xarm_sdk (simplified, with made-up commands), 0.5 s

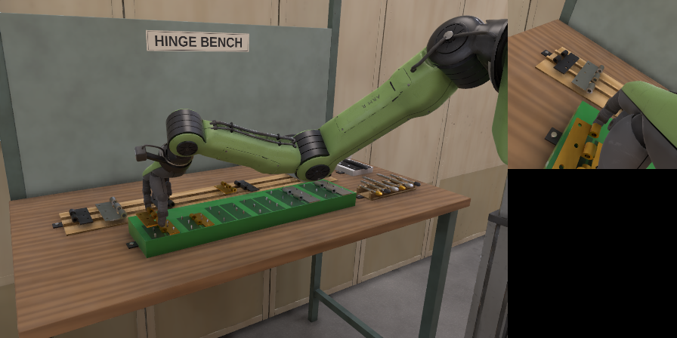R 511 -546 85, 9 -2 -100, -5 -100 1, 45, tips 14 6 124, 15 89 126, 6 44 63, -10 42 56. Base. Camera 797 226 431, -55 -78 -29, -82 57 2
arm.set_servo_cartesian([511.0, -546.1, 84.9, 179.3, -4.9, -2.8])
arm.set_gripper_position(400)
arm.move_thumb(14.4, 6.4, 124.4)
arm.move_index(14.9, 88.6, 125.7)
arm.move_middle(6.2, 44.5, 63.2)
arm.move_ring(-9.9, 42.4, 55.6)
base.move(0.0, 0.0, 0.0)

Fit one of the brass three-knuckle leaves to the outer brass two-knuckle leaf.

arm.set_servo_cartesian([509.6, -547.5, 85.0, 179.4, -5.1, -2.8])
arm.set_gripper_position(263)
arm.move_thumb(16.9, 35.6, 120.8)
arm.move_index(17.8, 59.5, 122.7)
arm.move_middle(6.2, 44.5, 63.1)
arm.move_ring(-9.9, 42.5, 55.6)
base.move(-0.2, 0.0, -0.2)
